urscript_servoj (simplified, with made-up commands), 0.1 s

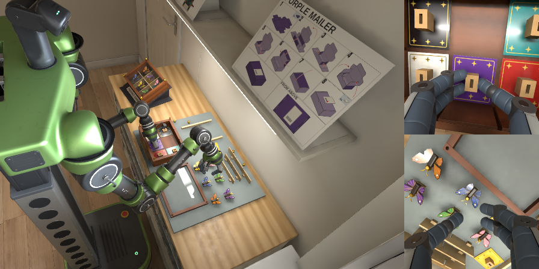R joints -20 14 105 -36 -98 -127, 551 -119 909, 0 0 -100, -71 71 0, 24, tips 0 -21 145, 12 20 147, -12 20 147. L joints 2 -18 127 35 -98 91, 384 183 840, 21 10 -97, 0 -99 -10, 13, tips 0 16 144, 12 -15 147, -12 -14 146. Torso joints 613. Base. Camera 108 -701 1982, 36 56 -75, 90 -42 11
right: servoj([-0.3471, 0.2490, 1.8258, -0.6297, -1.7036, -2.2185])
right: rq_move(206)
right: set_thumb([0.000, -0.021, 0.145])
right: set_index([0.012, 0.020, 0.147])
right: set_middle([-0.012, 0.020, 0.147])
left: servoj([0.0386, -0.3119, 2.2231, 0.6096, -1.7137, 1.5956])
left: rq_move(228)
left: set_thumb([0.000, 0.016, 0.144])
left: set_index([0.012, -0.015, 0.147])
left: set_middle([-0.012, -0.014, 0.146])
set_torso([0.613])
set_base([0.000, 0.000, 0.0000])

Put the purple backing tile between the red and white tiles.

right: set_index([0.012, 0.020, 0.146])
right: set_middle([-0.012, 0.020, 0.146])
left: servoj([0.0325, -0.3117, 2.2228, 0.5999, -1.7128, 1.5986])
left: rq_move(255)
left: set_thumb([0.000, 0.012, 0.143])
left: set_index([0.012, -0.010, 0.145])
left: set_middle([-0.012, -0.010, 0.145])
set_base([0.000, 0.000, -0.0005])
